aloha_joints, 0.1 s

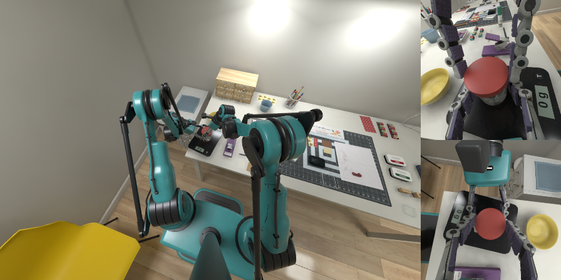R joints -30 40 140 21 75 123, 511 199 106, 5 43 -90, 99 -10 0, 69. L joints 27 57 163 54 103 81, 512 200 49, 16 -80 -58, -98 -20 0, 62. Torso joints 121. Camera 38 23 861, 47 15 -87, 31 -95 0
[0.473, 0.993, 2.842, 0.938, 1.795, 1.408, 0.53, -0.519, 0.697, 2.443, 0.370, 1.313, 2.145, 0.59, 0.121]

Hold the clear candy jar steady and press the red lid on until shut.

[0.473, 0.994, 2.841, 0.938, 1.795, 1.409, 0.49, -0.518, 0.722, 2.466, 0.369, 1.314, 2.145, 0.51, 0.121]
